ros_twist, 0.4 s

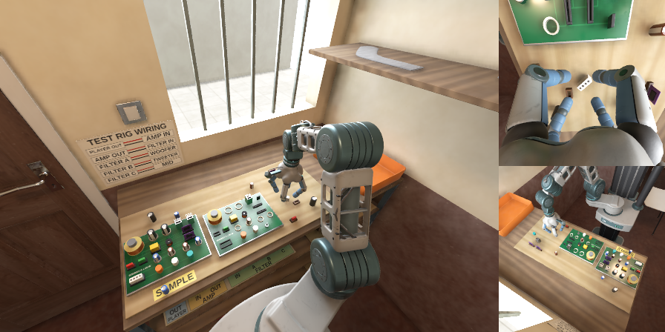R 455 -276 72, -1 1 -100, 68 -74 -1, 59, tips 0 -39 157, 38 0 157, 0 39 158, -39 0 158. Base. Camera 16 124 713, 67 -35 -65, -46 -89 0

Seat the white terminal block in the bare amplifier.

twist: {linear: {x: 0.008, y: -0.016, z: -0.009}, angular: {x: 0.00, y: 0.00, z: 0.00}}
gripper: {position: 0.059}
thumb: {thumb_x: 0.000, thumb_y: 0.000, thumb_z: 0.000}
index: {index_x: 0.000, index_y: 0.000, index_z: 0.000}
middle: {middle_x: 0.000, middle_y: 0.000, middle_z: 0.000}
ring: {ring_x: 0.000, ring_y: 0.000, ring_z: 0.000}
cmd_vel: {linear: {x: 0.000, y: 0.000}, angular: {z: 0.000}}
